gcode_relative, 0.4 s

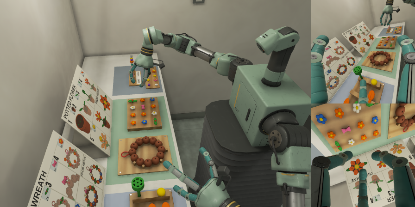R 518 -303 210, 28 21 -94, 64 68 35, 44, tips 0 -33 147, 25 14 147, -25 14 147. L 407 290 294, 52 -85 -7, -82 -52 23, 142, tips 0 82 147, 71 -41 147, -71 -41 147. Base. Camera 515 683 871, -6 -77 -63, -100 9 -1

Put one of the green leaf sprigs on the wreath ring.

T1 G91 G1 X23.3 Y-33.6 Z-42.3 A-7.2 B4.4 C14.8 S33.7
T1 M100 (thumb) 0.0 2.0 -1.2
T1 M100 (index) -2.2 -1.2 -1.3
T1 M100 (middle) 2.9 -1.2 -1.3
